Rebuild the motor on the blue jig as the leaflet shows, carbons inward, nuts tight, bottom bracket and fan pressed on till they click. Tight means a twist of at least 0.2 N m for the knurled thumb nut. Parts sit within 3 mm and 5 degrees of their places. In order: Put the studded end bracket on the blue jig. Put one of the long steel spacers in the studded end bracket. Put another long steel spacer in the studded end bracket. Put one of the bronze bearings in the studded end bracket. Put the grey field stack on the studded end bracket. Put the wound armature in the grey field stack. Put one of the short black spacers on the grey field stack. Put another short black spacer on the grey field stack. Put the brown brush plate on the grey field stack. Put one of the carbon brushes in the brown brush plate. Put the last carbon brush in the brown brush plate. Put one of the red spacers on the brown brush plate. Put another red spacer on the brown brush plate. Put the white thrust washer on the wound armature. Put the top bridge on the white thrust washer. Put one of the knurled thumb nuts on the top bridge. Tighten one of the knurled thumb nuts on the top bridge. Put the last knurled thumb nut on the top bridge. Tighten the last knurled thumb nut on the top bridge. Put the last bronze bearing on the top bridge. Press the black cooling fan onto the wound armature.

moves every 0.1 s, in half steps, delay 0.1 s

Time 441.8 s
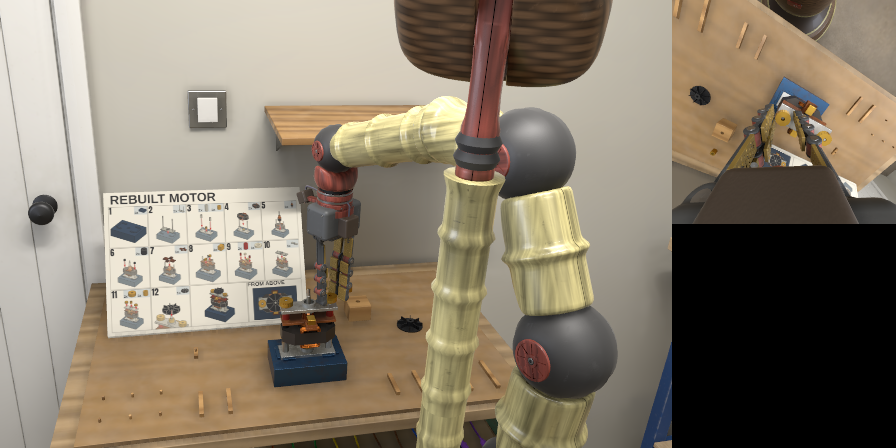C523 R511642514500600501429501429031e564547427

R503496500498406499500
R503496500500386500500
R503496500500382500500
R504496498500380500500
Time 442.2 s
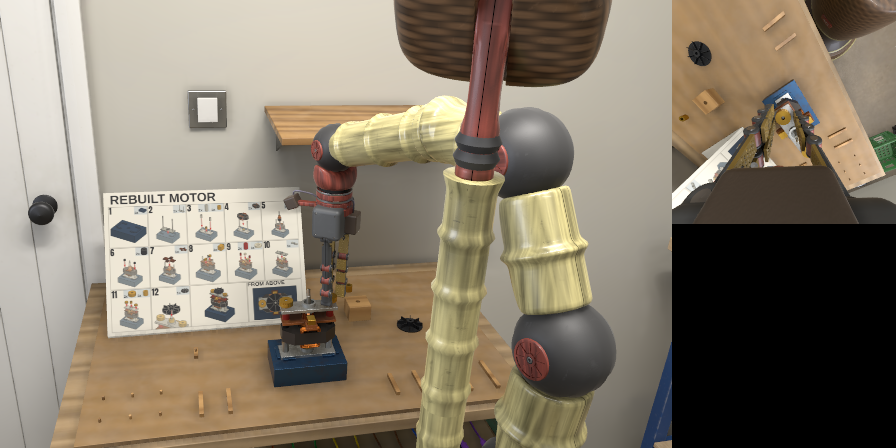C523 R511642514501600500478501402031e564547427

R503496500500380500500
R504496501500382500500
R504498501498382499500
R503498500498382499500
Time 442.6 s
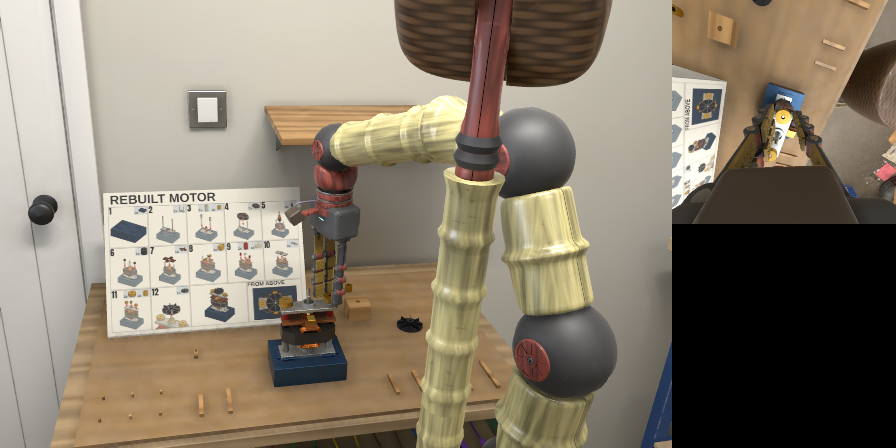C523 R511641515500600501562501422031e564547427

R503496500500380500500
R503496500500380500500
R503496500500382500500
R500498500498382499500
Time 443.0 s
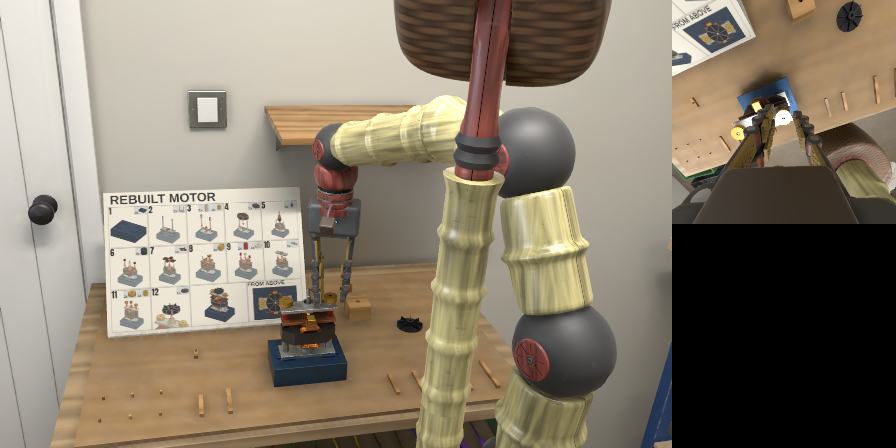C523 R511641515500600501600500499031e564547427

R500498500498382499500
R503498500500380500500
R503496500500380500500
R502496497500382500500
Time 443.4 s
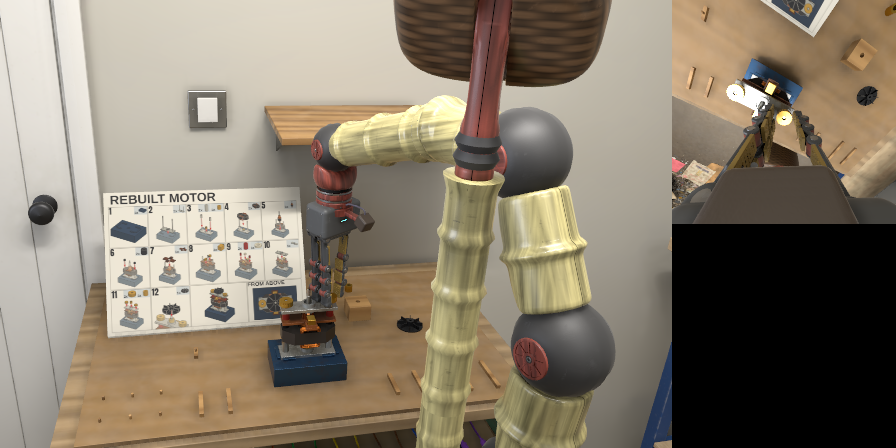C523 R511642515500600500564499577031e563547428

R501496498500382500500
R501498498500382500500
R501498498500380500500
R501498498500380500500
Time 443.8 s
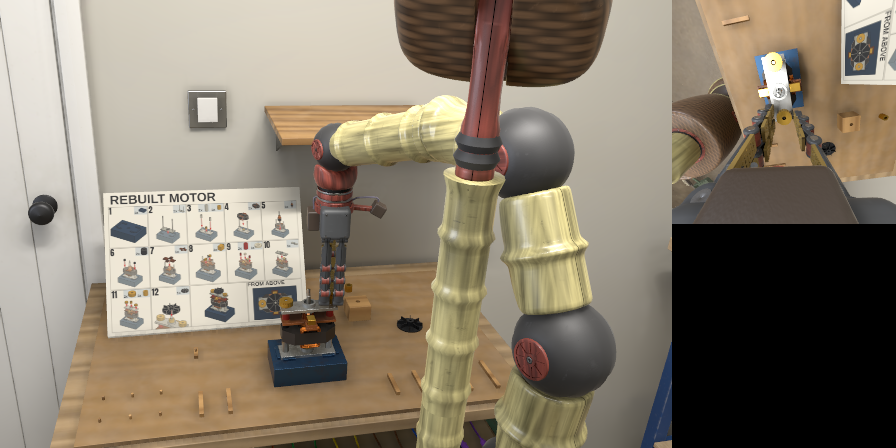C523 R510642515500600501470499595031e563547428

R504496498500382500500
R504496498500382500500
R504496498500382500500
R501496498500382500500
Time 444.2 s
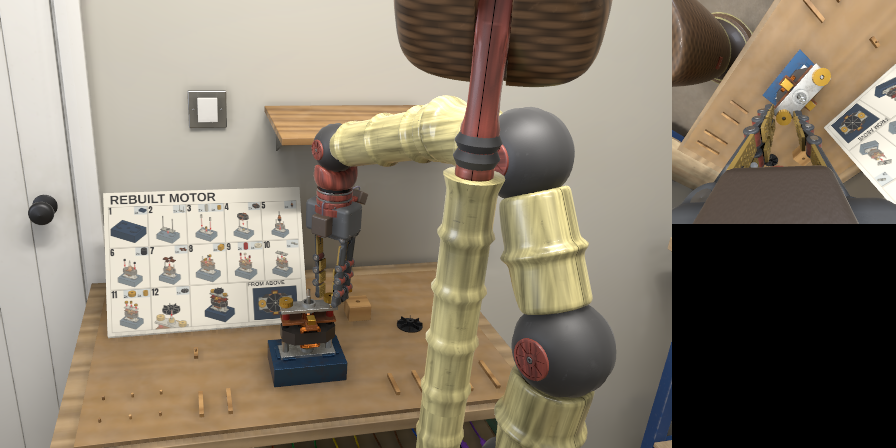C523 R511642515500600500412500547031e564547427

R501496498500388500484
R504498498500430500500
R504498498500474500500
hold
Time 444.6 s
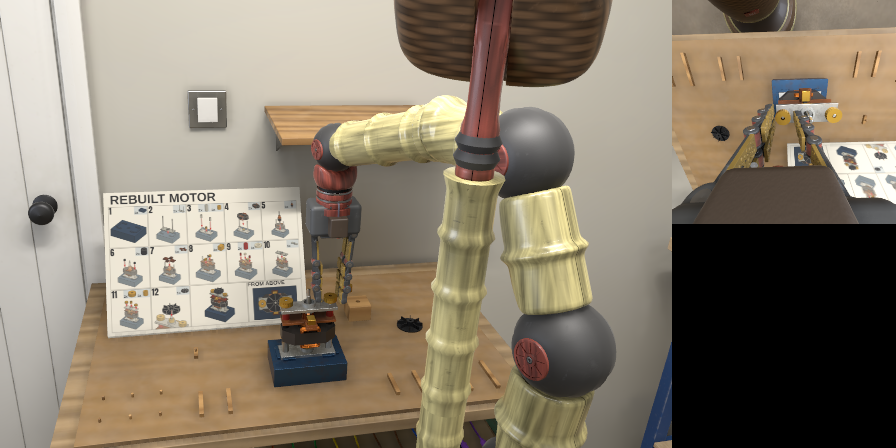C523 R510642514500600500403500475031e564547427

hold
hold
hold
hold
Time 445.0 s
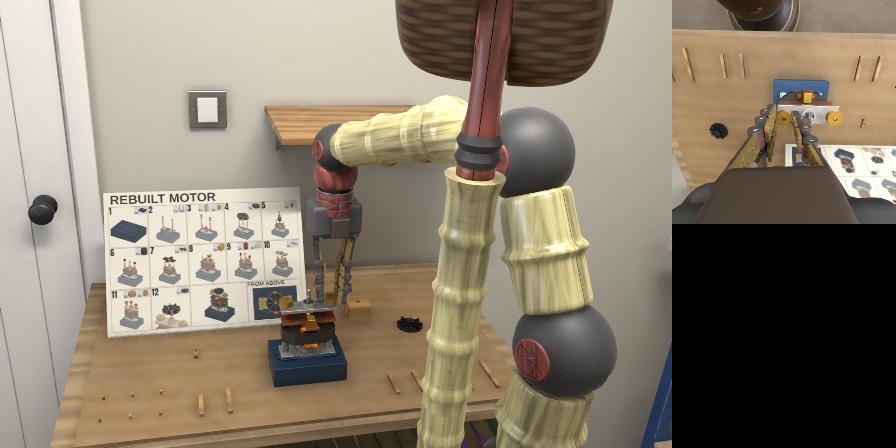C523 R511642514500600500404500473023e564547427

R501496498500510500500
R500496500500550500500
R500496500502594501500
R500496500502616501500
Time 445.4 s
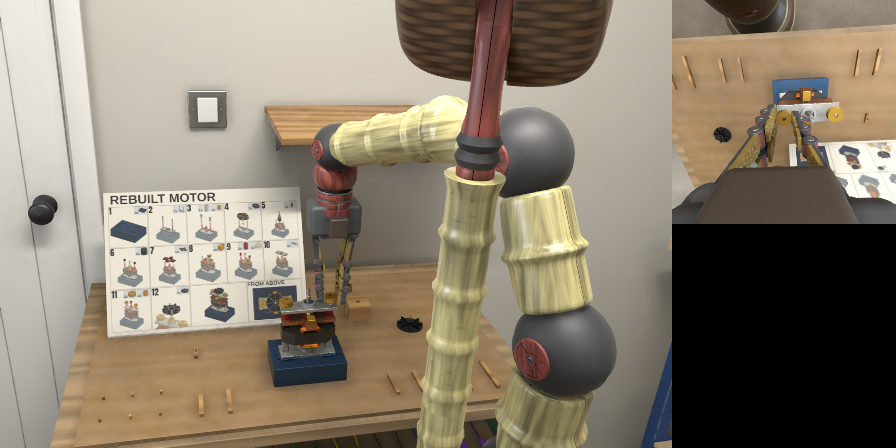C523 R511642514500600500401500488023e563547428

R500496500502620501500
R502496501500620500500
R502496501502620501500
R503496500502620501500
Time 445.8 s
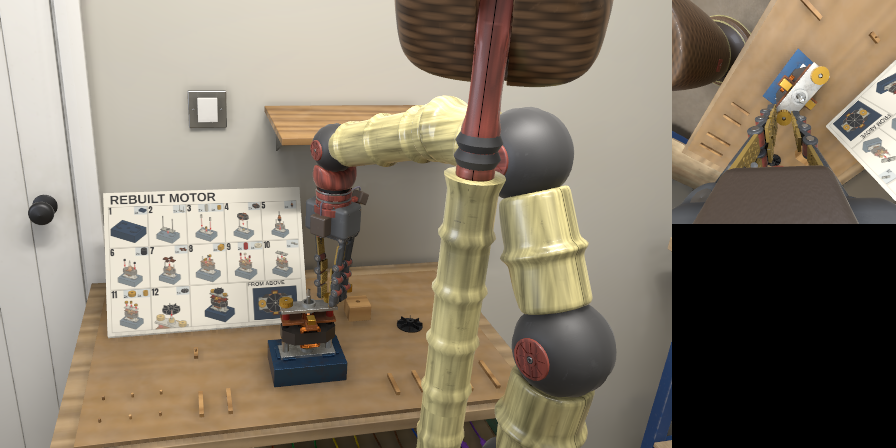C523 R510642515501600500435500576023e563547428

R503496500502618501500
R504496501500618503500
R504496501500618503500
R504496498502620501500
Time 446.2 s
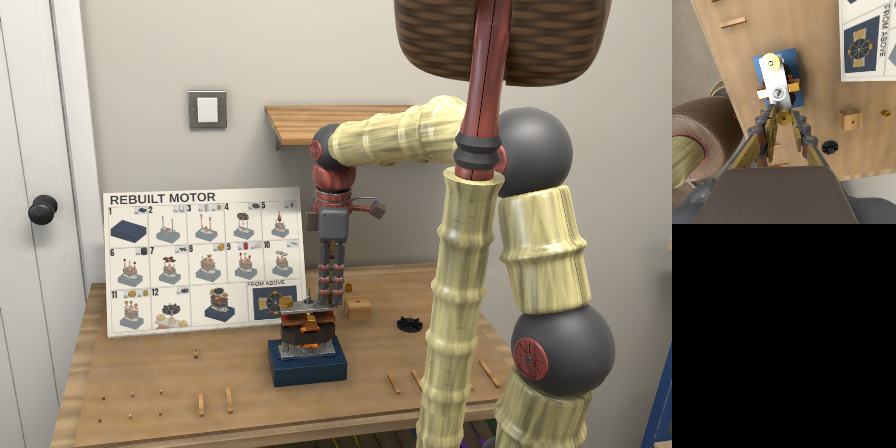C523 R510642515500600500518500598023e563547428

R504496498500620500500
R504496498500618500500
R504496498500618500500
R505496496500620500500
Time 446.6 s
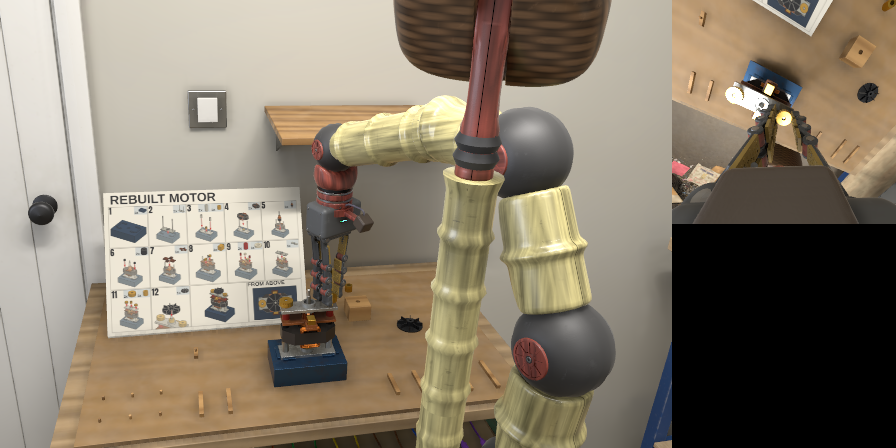C523 R511642515500600500587500549023e563547428

R505496496500620500500
R504496495500618500500
R504496495500618500500
R504498495502620501500
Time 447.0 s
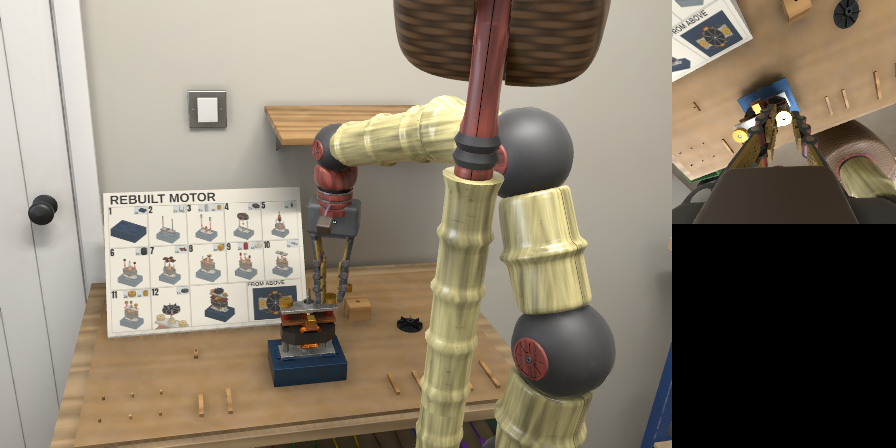C523 R511642515500600500596500473023e564547428

R504498495502620501500
R502498497499618502500
R502498497499618502500
R502498497500620500500
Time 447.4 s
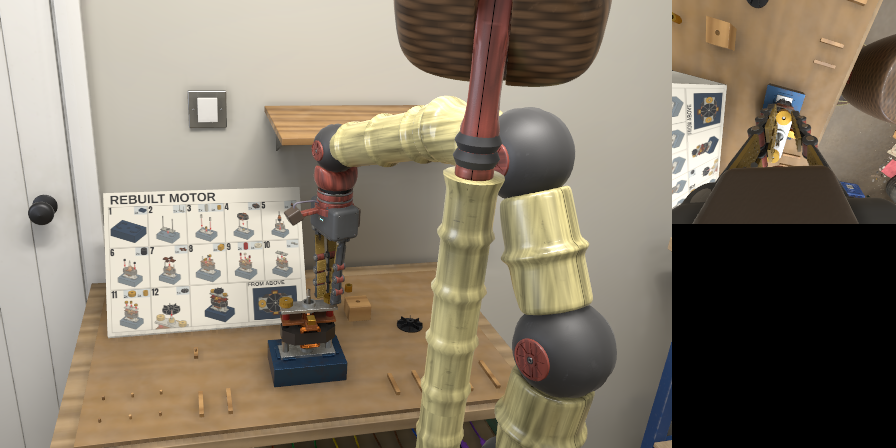C523 R511642515500600500529500404022e564547427

R501498496500620500500
R501498496502618501500
R501498496502610501500
R502498497500570500500
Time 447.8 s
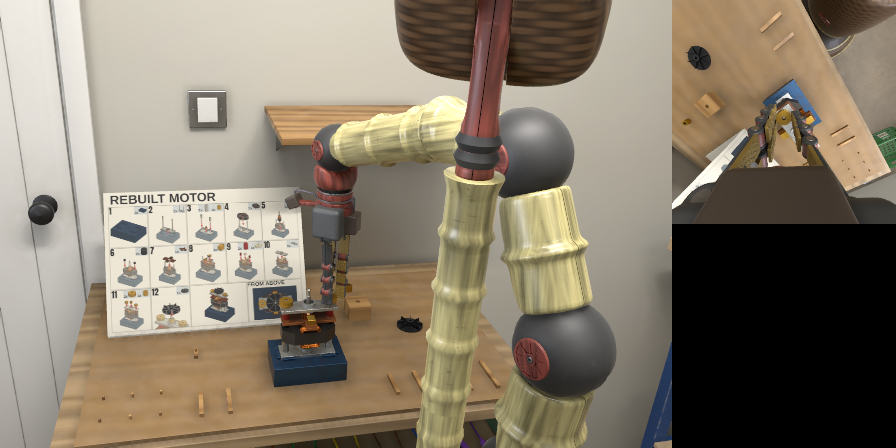C523 R511642515500600501454501411022e564547427

R502496497500526500500
hold
hold
R502496497500498500510
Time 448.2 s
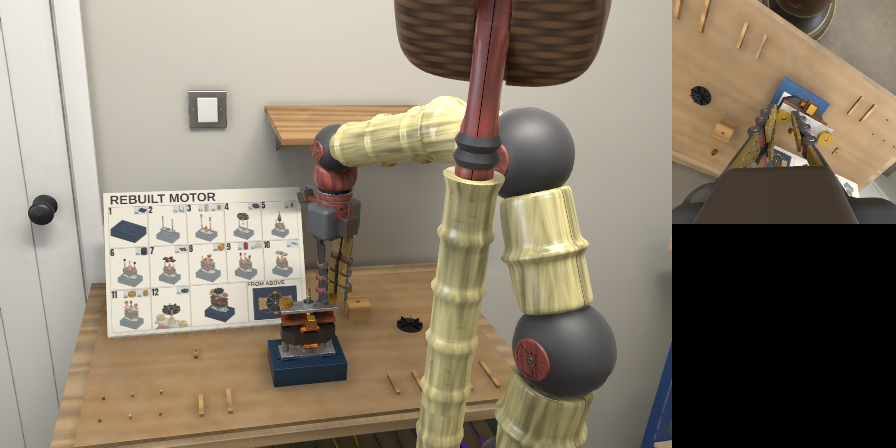C523 R511642515500600501428501430022e564547427

R502496497500498500508
hold
hold
hold
hold
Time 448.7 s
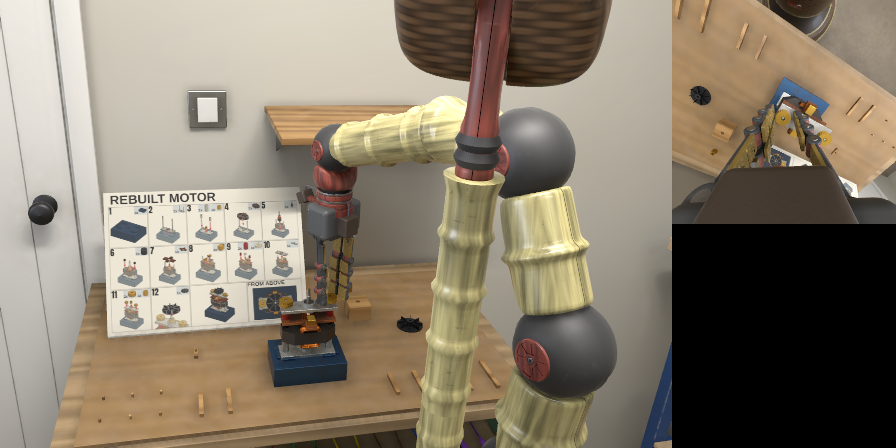C523 R511642514500600501429501430032e564547427

R503498500500492500500
R503498500500452500500
R503496500500406500500
R503496500500384500500
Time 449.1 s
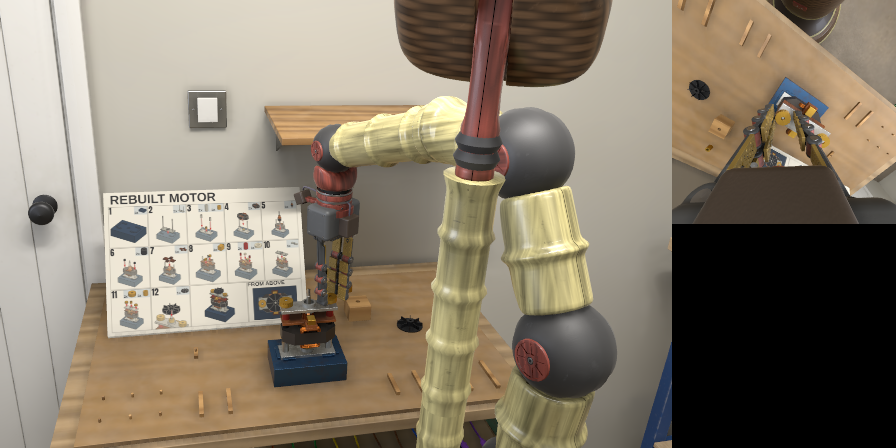C523 R511642514501600501440501420031e564547427

R504496498498382499500
R504496498498382499500
R504496501500382500500
R504496501499380502500
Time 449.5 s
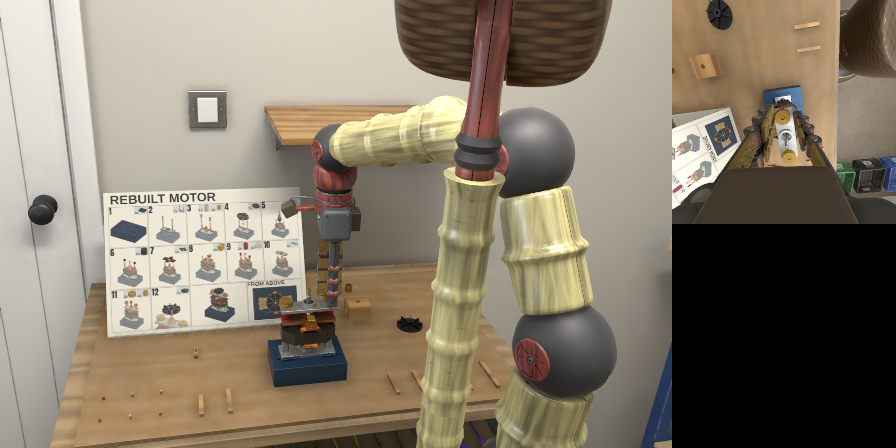C523 R511642514501600501533500406031e564547427

R503498500498380499500
R502498501500382500500
R502498501500382500500
R503496500500382500500
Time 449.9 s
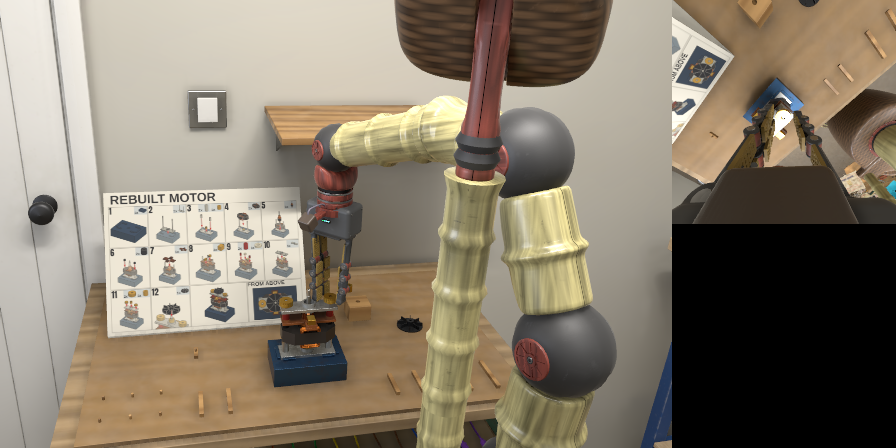C523 R511642515500600501590500456031e564547428

R501496498500380500500
R501496498500380500500
R503496500498382499500
R503496500498382499500
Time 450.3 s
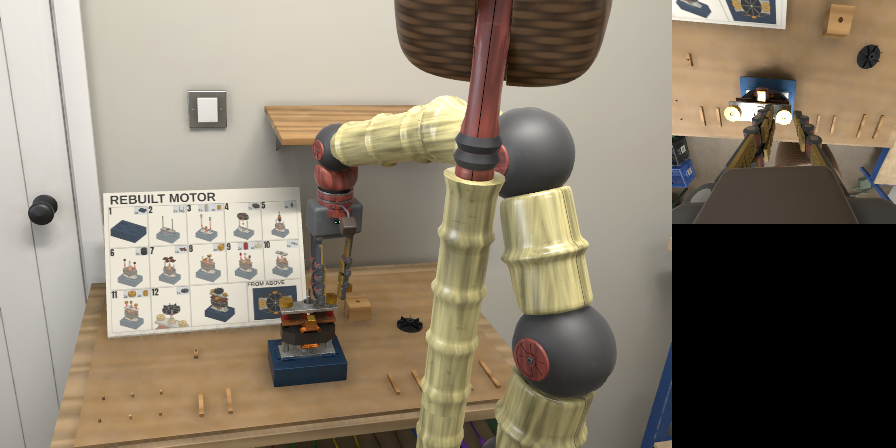C523 R511642515500600501585500552031e564547428

R502498501500380500500
R501498498500380500500
R501498498500382500500
R501496498500382500500
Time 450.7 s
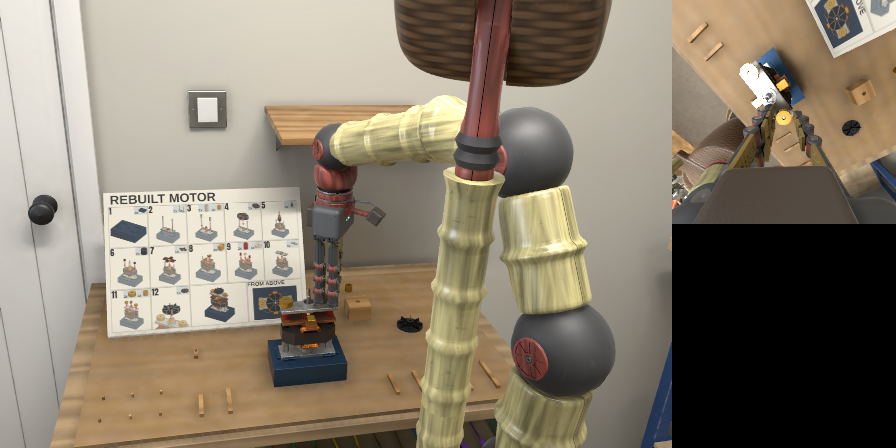C523 R511642515500600500524500597031e563547428

R501496498500382500500
R502496497500382500500
R504498498500380500500
R504498498500380500500
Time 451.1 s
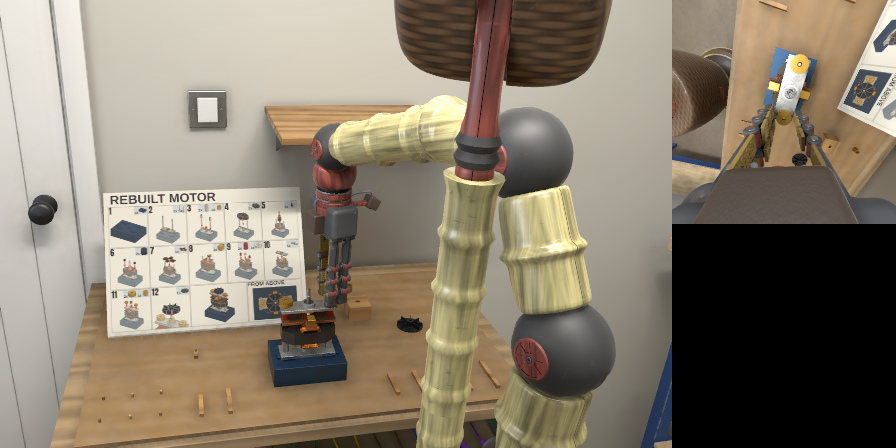C523 R510642515500600500432500573031e563547428

R503496500500382500500
R501496498500382500500
R502496497500390500484
R504498498500430500500
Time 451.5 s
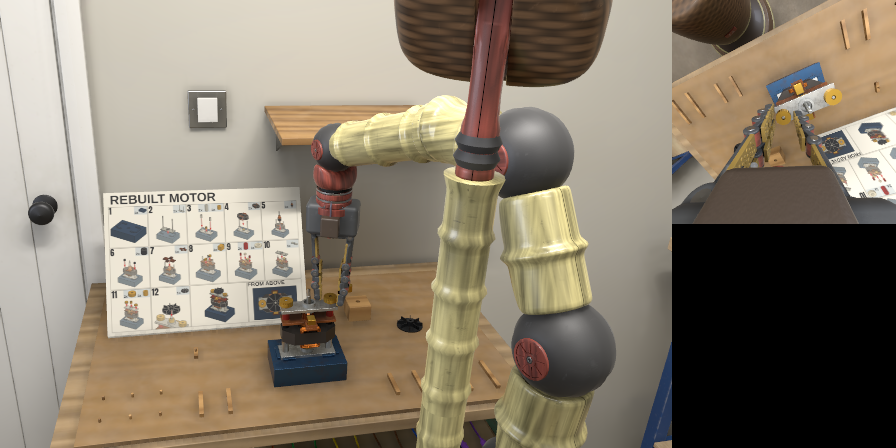C523 R510642515500600501400500504031e563547428

R504498498500474500500
hold
R503496500
hold
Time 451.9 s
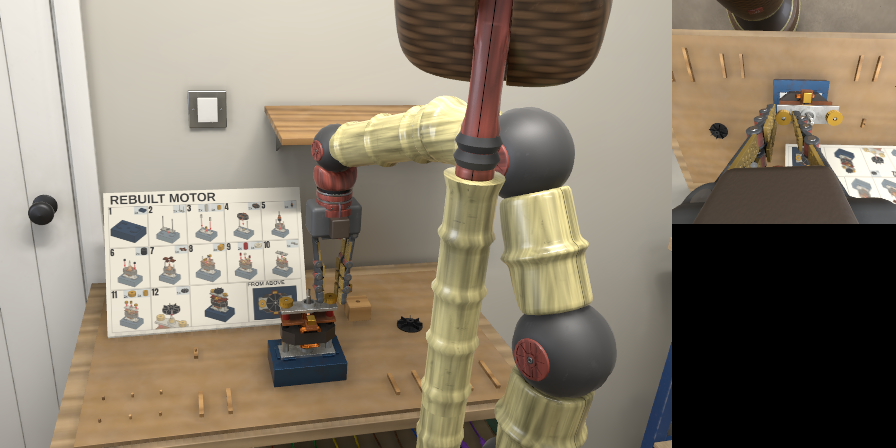C523 R511642514501600501404501473024e564547427

hold
hold
R501496498500508500500
R501496498500550500500
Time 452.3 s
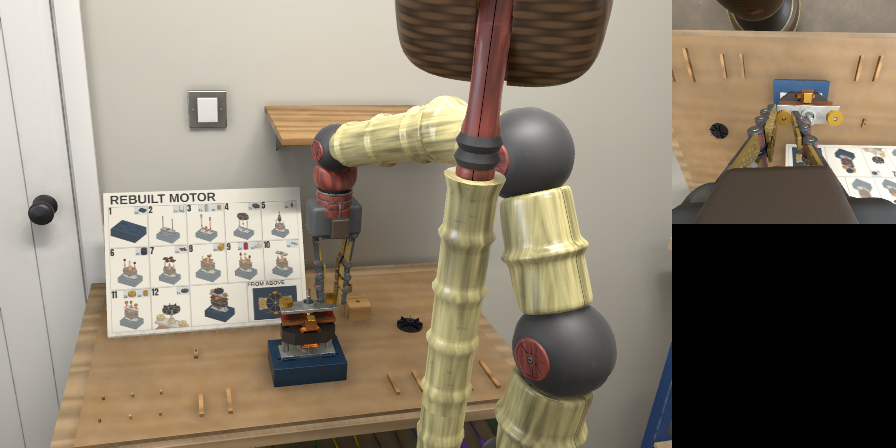C523 R511642514501600500404501473023e563547428

R500496500502594501500
R500496500502616501500
R500496500502620501500
R502496501500618503500
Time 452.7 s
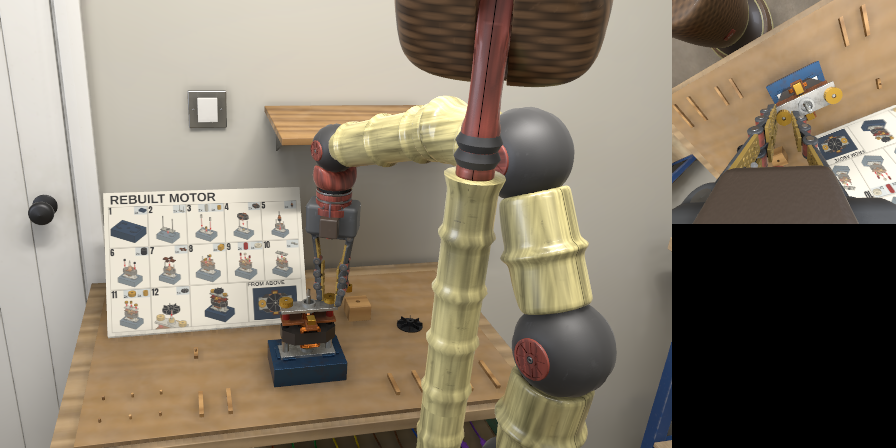C523 R510642515501600501409501541023e563547428

R502496501500618503500
R503496500502620501500
R503496500502620501500
R503496500502618501500
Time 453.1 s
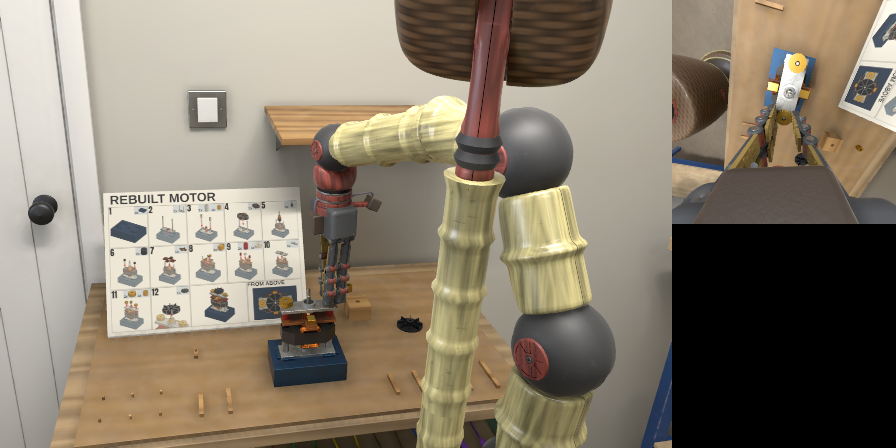C523 R510642515501600500463500593023e563547428

R504496501502618501500
R506496499502620501500
R506496499502620501500
R504496498500618500500
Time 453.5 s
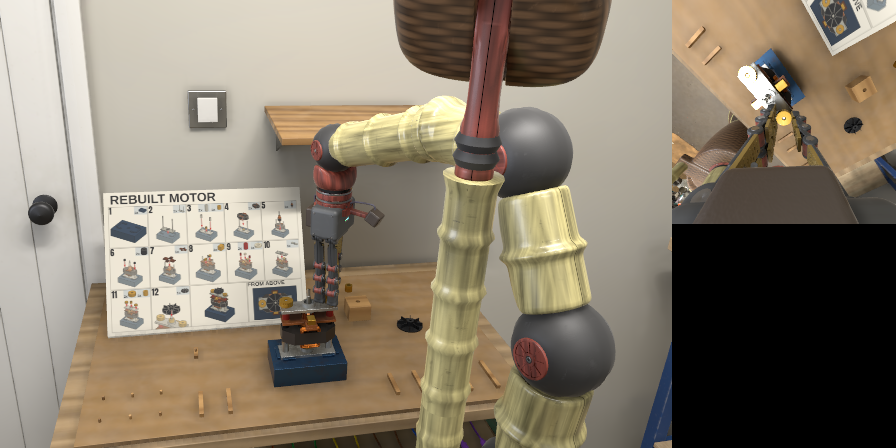C523 R510642515500600501549499587023e563547428

R504496498500618500500
R505496496500620500500
R505496496502620501500
R505496496502618501500
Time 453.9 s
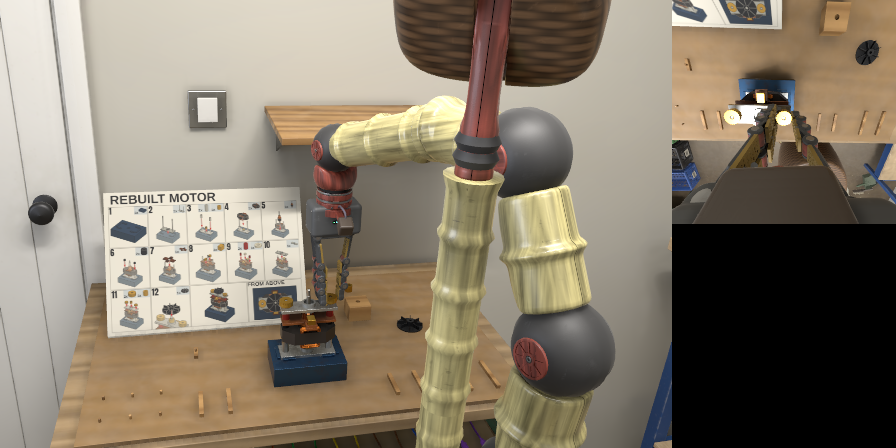C523 R511642515501600500599499517023e563547428

R504496495499618502500
R504496495499620502500
R502496497500620500500
R502496497500618500500
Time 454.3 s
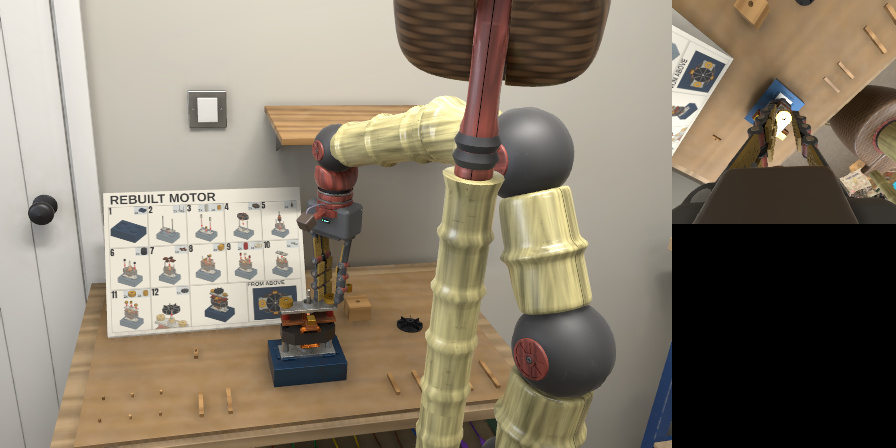C523 R511642515500600500575500434023e564547427

R502496497502618501500
R502496497502620501500
R502496497502620501500
R502496497502618501500
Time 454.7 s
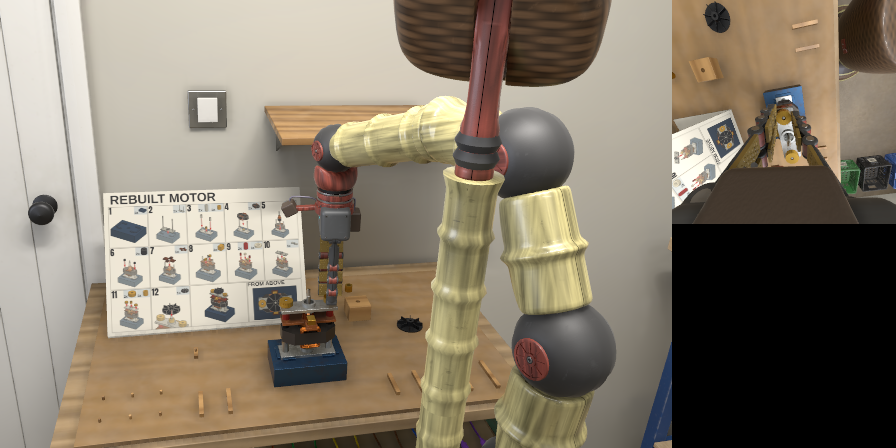C523 R511642515501600501485501401022e564547427

R502496497502610501500
R502496497500570500500
R502496497500526500500
R502496497500504500490
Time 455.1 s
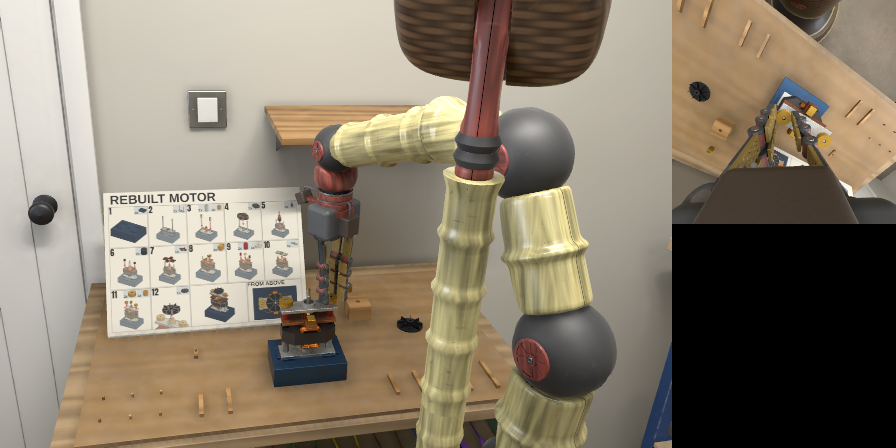C523 R511642515500600501429501430022e564547427

hold
hold
hold
hold
hold
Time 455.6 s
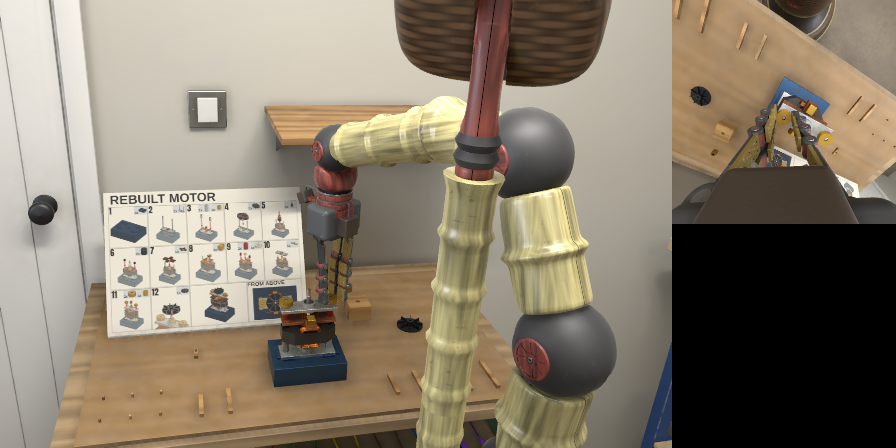C523 R511642515500600501428501430022e564547427

hold
R502496497500498500510
R502496497500498500508
hold
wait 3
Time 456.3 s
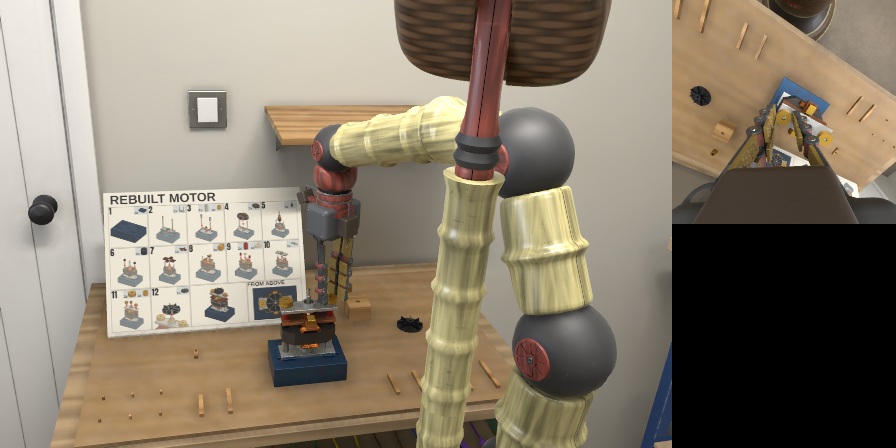C523 R511642514500600501429501430031e564547427

hold
hold
R503498500500474500500
R503496500500426500500
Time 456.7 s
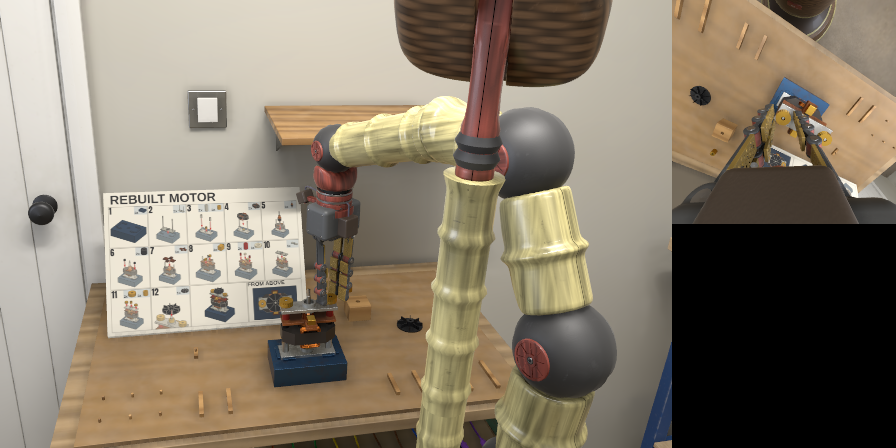C523 R511642514501600501434501425030e564547427

R503496500500392500500
R503496500500382500500
R504496498500382500500
R504496498498382499500
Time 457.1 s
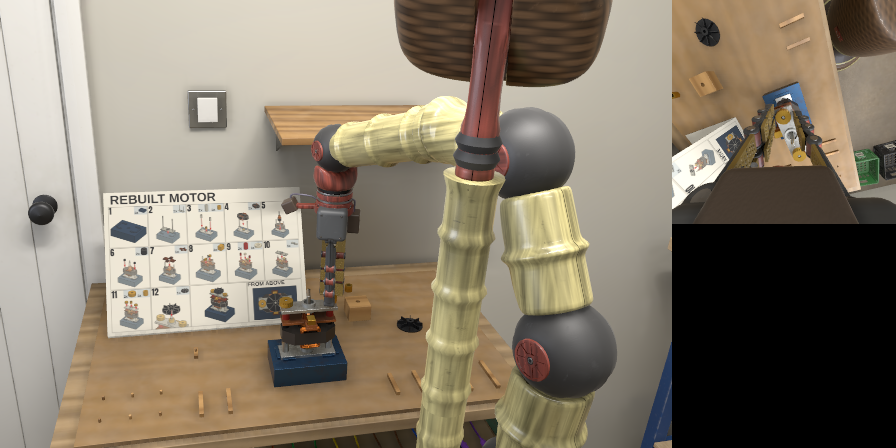C523 R511642514500600501501501400030e564547427

R504496501498382499500
R503498502500380500500
R503498500500380500500
R504496498498382499500
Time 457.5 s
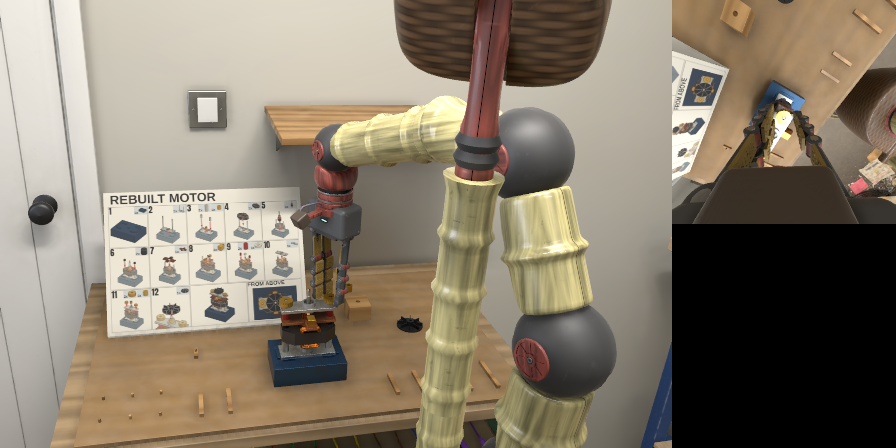C523 R511642515500600501578500438030e564547427

R503496500498382499500
R502498501500380500500
R500498500500380500500
R501496498500382500500
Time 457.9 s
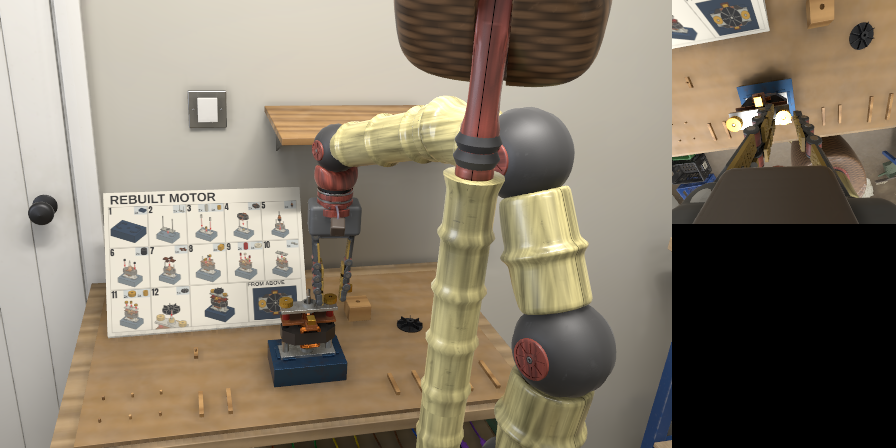C523 R511642515500600501598500522030e564547428

R503496500500382500500
R503496500498382499500
R501496498498382499500
R501498498500380500500
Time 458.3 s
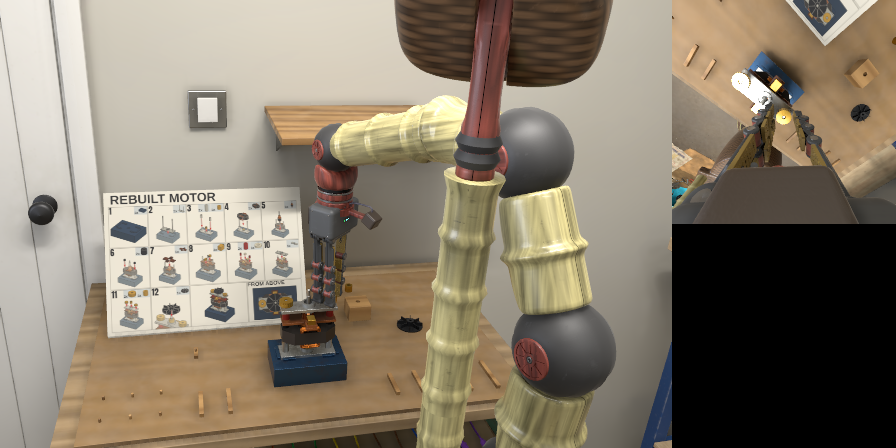C523 R511642515500600500535500594030e563547428

R501498498500380500500
R503496500500382500500
R501496498500382500500
R501498498500382500500
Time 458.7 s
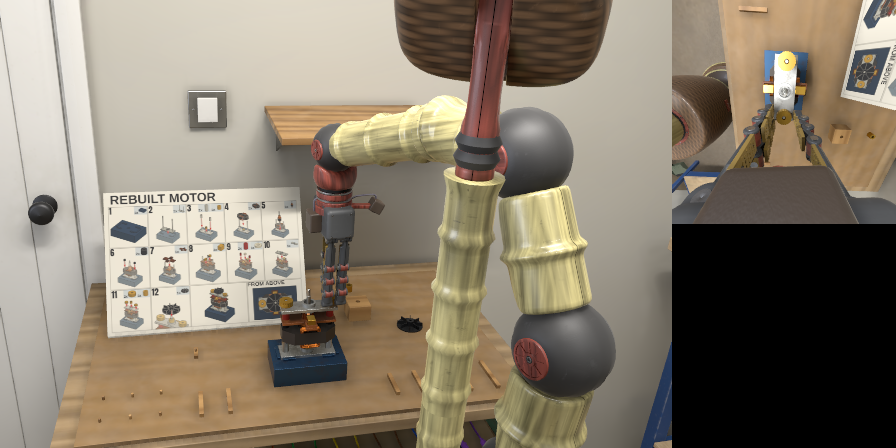C523 R510642515500600500459500591030e563547428

R502498497500380500500
R504496498500380500500
R504496498500382500500
R504496498500382500500
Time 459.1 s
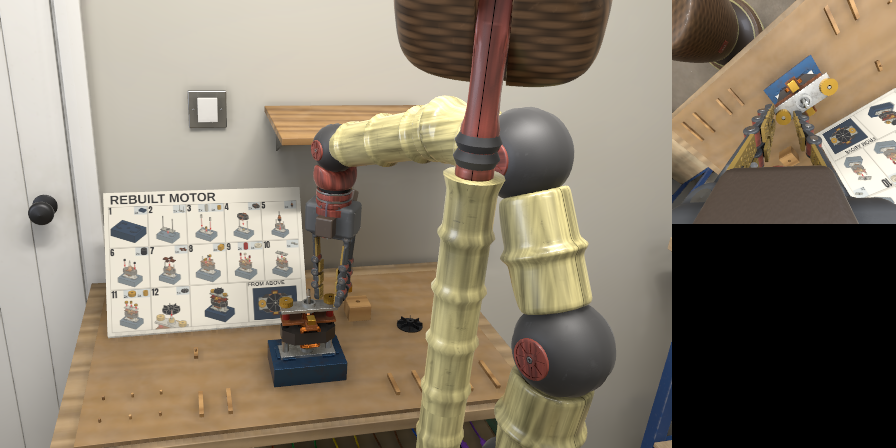C523 R510642515500600501401500515030e564547428

R504498498500408500484
R503498500500454500500
hold
hold
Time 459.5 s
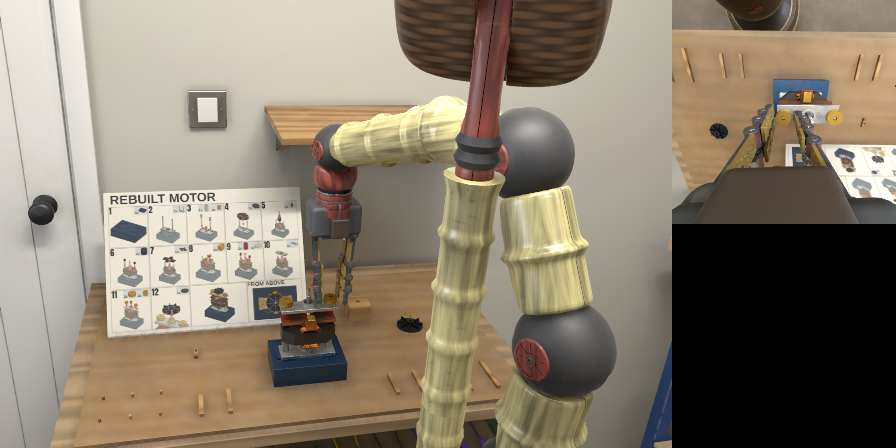C523 R511642515500600501404500473030e564547427

hold
hold
hold
hold
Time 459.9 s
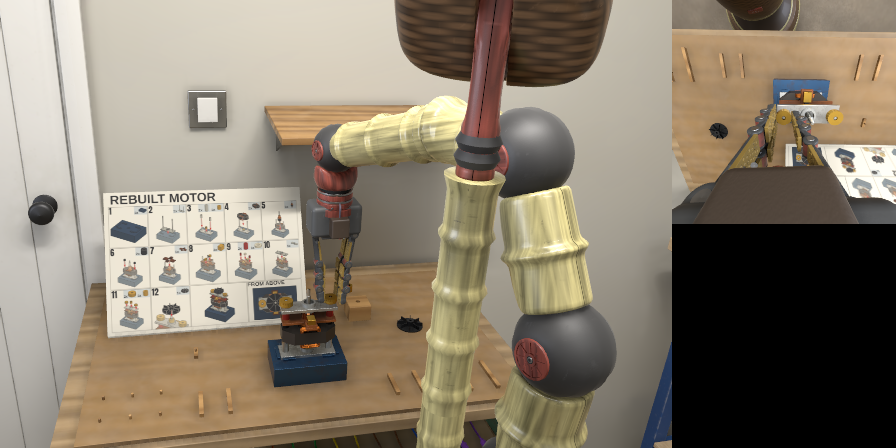C523 R511642515500600501404500473023e564547428

hold
hold
R501496498500526500500
R501496498500574500500
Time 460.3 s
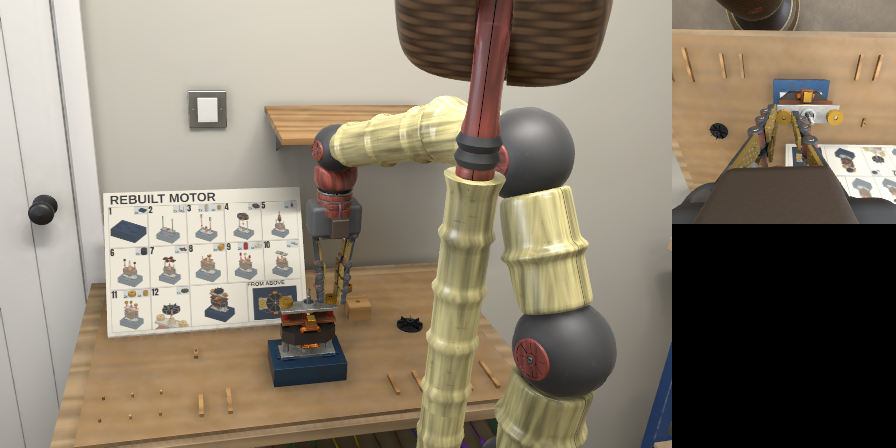C523 R511642515500600501403500475022e564547428

R501496498500608500500
R501496498502618501500
R501496498502618501500
R501496498502618501500
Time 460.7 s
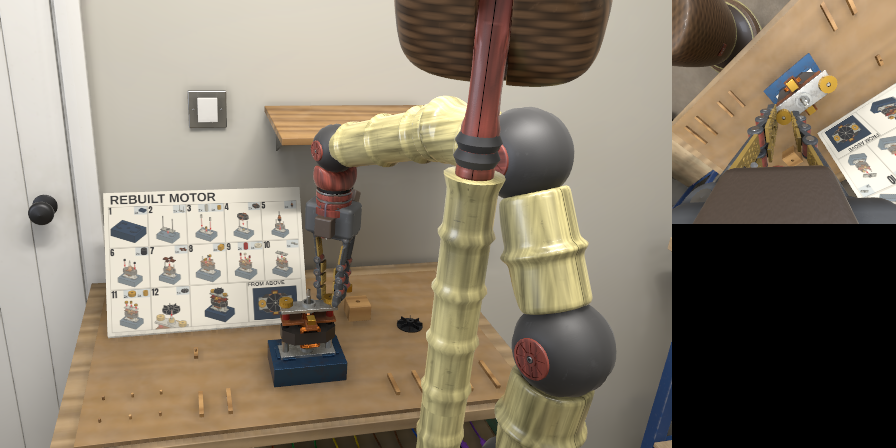C523 R511642515501600501414500550022e563547428

R503496500499620502500
R503496500500620503500
R503496500500618503500
R503496500502618501500
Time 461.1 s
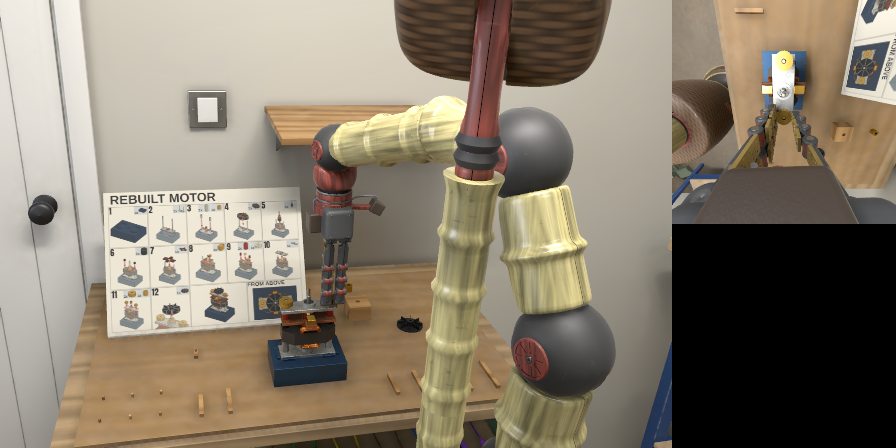C523 R511642515500600500495500600022e563547428

R503496500500620500500
R503496500502620501500
R504496498502618501500
R504496498502618501500
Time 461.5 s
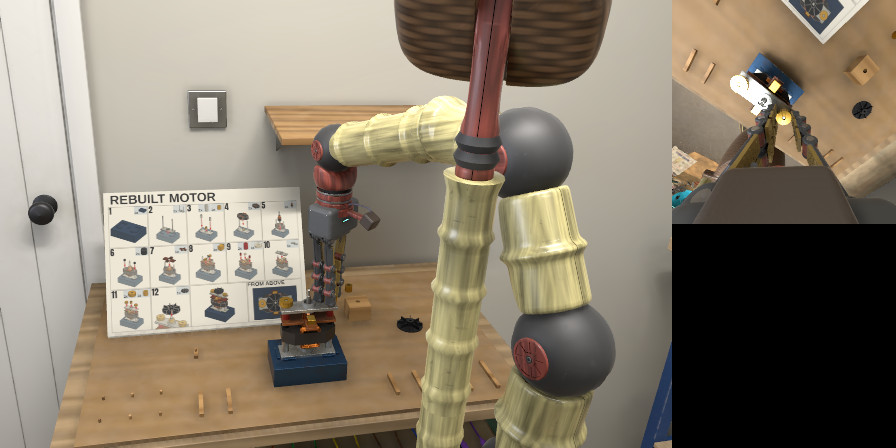C523 R511642515500600501567499574022e563547428

R504496498500620500500
R504496498500620500500
R504496498502618501500
R504496498502618501500
